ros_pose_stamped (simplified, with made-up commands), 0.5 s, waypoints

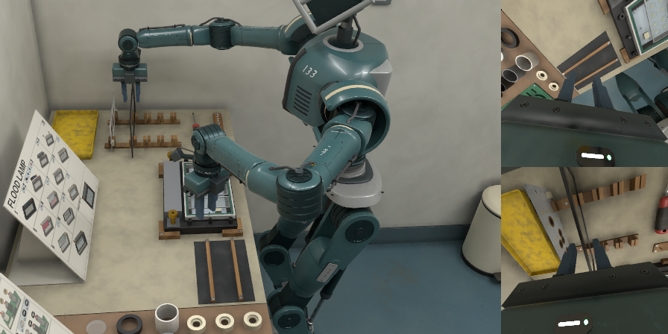R 595 -427 146, 1 -1 -100, -100 -1 -1, 30. L 382 231 205, 1 0 -100, -73 -68 -1, 32. Base. Camera 461 1297 1124, -14 -80 -59, -99 12 7
right_pose: {position: {x: 0.5947, y: -0.4266, z: 0.1460}, orientation: {x: -0.709, y: 0.705, z: -0.005, w: 0.000}}
right_gripper: {position: 0.0304}
left_pose: {position: {x: 0.3819, y: 0.2313, z: 0.2047}, orientation: {x: -0.917, y: 0.398, z: -0.003, w: 0.002}}
left_gripper: {position: 0.0320}
base: {forward: 0.0000, left: 0.0000, turn_left: 0.000}

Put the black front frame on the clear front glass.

right_pose: {position: {x: 0.5948, y: -0.4263, z: 0.1464}, orientation: {x: -0.709, y: 0.705, z: -0.005, w: 0.001}}
right_gripper: {position: 0.0004}
left_pose: {position: {x: 0.3808, y: 0.2260, z: 0.2060}, orientation: {x: -0.910, y: 0.414, z: -0.004, w: 0.001}}
base: {forward: -0.0001, left: 0.0000, turn_left: 0.000}
